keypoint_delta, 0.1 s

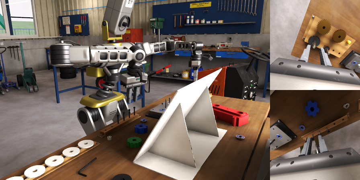R -19 288 951, -12 98 17, -79 1 -61, 24. L 384 295 1410, 0 100 0, -36 0 -93, 32. Base. Camera 412, 0 25 97, 100 2 0

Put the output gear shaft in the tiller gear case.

R455495473514504480514503480 L500500500 B500500500
